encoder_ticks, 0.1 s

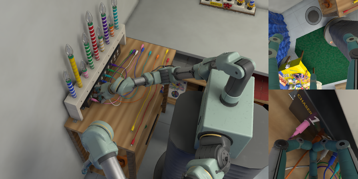R joints 44 17 -46 90 41 -105 147, 656 -155 31, 65 -15 -75, 17 -93 33, 3, tips 0 -11 131, 6 3 129, -10 6 132. L joints 137 58 -111 106 -107 127 -88, 402 333 362, 0 0 -100, 0 -100 0, 142, tips 0 82 147, 71 -41 147, -71 -41 147. Torso joints 328. Base. Camera 192 618 1303, 18 -55 -82, -96 -27 -3
2552,2242,1527,3076,2519,857,3726,3,0,-11,131,6,3,129,-10,6,132,3610,2705,779,3260,834,3498,1043,142,0,82,147,71,-41,147,-71,-41,147,328,0,0,2048

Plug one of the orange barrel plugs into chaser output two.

2541,2254,1531,3128,2544,823,3729,20,0,-19,132,17,9,133,-16,10,132,3613,2707,780,3263,834,3500,1044,142,0,82,147,71,-41,147,-71,-41,147,328,0,0,2048
